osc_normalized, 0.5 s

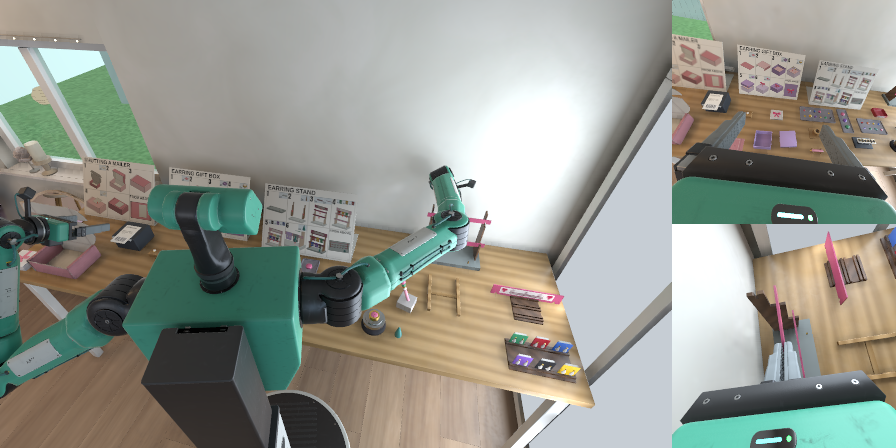R 630 -777 222, -14 -55 -82, -96 26 -1, 3. L 337 452 488, 80 -29 -53, -34 -94 0, 110. Base. Camera -412 -236 1096, 76 -1 -65, -3 -100 -2

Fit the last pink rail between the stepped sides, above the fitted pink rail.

[0.006, -0.021, -0.032, 0.000, 0.000, 0.000, 1.00, -0.002, 0.000, 0.001, 0.000, 0.000, 0.000, -1.00, 0.000, 0.000, 0.000]
